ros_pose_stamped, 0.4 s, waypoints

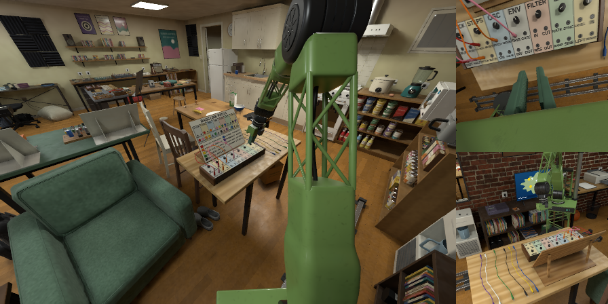R 831 25 1003, 19 18 -97, 68 -74 0, 18. Base. Head -2 35. Camera 28 192 1493, 82 -3 -57, -3 -100 0
pose: {position: {x: 0.8311, y: 0.0248, z: 1.0029}, orientation: {x: -0.924, y: -0.360, z: -0.119, w: 0.048}}
gripper: {position: 0.0180}
base: {forward: 0.0000, left: 0.0000, turn_left: 0.000}
head: {pan: -0.033, tilt: 0.605}

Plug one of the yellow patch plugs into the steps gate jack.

pose: {position: {x: 0.8314, y: 0.0243, z: 1.0028}, orientation: {x: -0.924, y: -0.360, z: -0.119, w: 0.049}}
base: {forward: 0.0674, left: -0.0750, turn_left: 0.021}
head: {pan: -0.035, tilt: 0.606}
